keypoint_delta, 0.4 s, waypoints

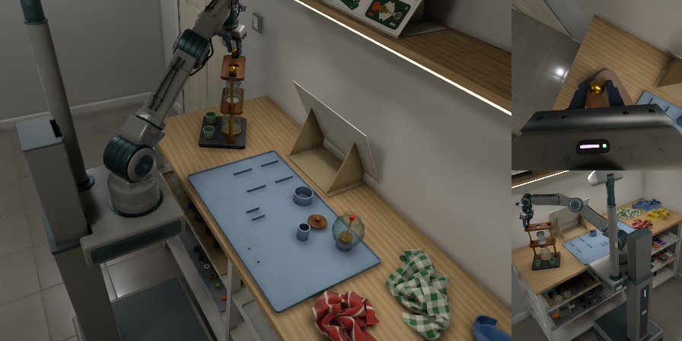R -42 668 1604, 16 94 30, 88 0 -48, 36. Base. Camera 1024, 4 63 78, 100 -7 0

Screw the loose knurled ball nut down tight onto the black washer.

R500500500522494507478506493 B500500500
